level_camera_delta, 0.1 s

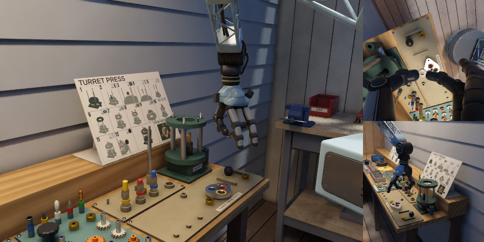R 170 306 1048, 2 100 -3, 49 -3 -87, 14, tips 0 -22 159, 30 94 176, 0 15 160, -30 95 176. Camera 488, 0 24 97, 100 -2 0

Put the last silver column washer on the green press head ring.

R459464515499488500486t500506497i500500500m500492496r500500500
